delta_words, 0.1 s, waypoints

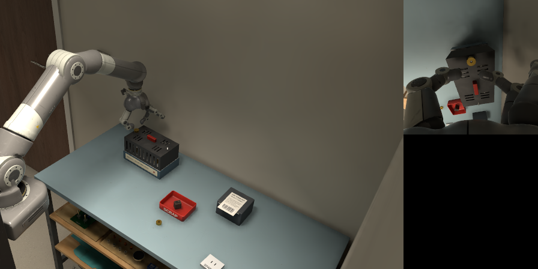R -199 1092 1564, 4 100 3, 75 -6 66, 35, tips 0 -31 158, 30 124 157, 0 28 160, -30 124 157. Base. Camera 1272, 5 58 81, 100 -9 0

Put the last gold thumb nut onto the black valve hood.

R right 25 up 23 near 76 ccw 16 tipleft 1 open 1t500500500i500500500m500500500r500500500 B500500499
